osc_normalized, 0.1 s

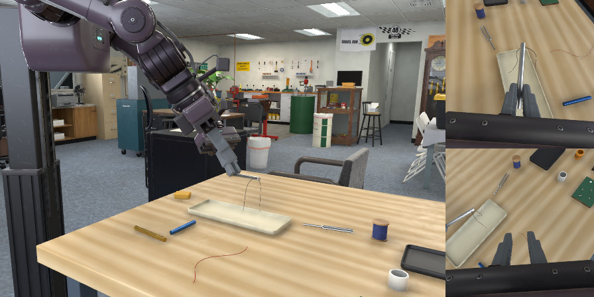R 510 -497 198, 56 10 -82, 18 -98 0, 24. L 533 -283 113, 41 -56 -72, -81 -59 0, 9. Camera 486 -1172 334, 2 98 -18, 100 -2 1

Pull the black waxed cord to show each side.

[0.000, 0.000, 0.000, 0.000, 0.000, 0.000, 0.56, 0.003, 0.005, -0.046, 0.012, 0.012, 0.007, 1.00]
